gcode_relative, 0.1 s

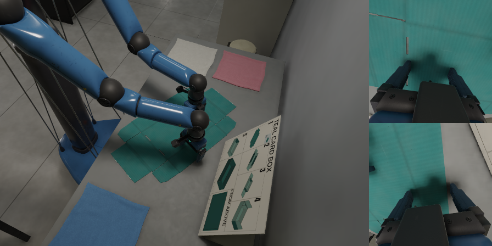R 625 -125 23, -5 3 -100, 87 -49 -6, 94. L 576 53 15, 0 0 -100, -49 -87 0, 94. Base. Camera 721 -658 934, -15 58 -80, 94 33 6

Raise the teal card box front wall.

T1 G91 G1 X0.2 Y0.6 Z-2.7 A0.0 B-0.2 C0.0 S94.0
T2 G91 G1 X0.0 Y0.0 Z0.0 A0.0 B0.0 C0.0 S94.0
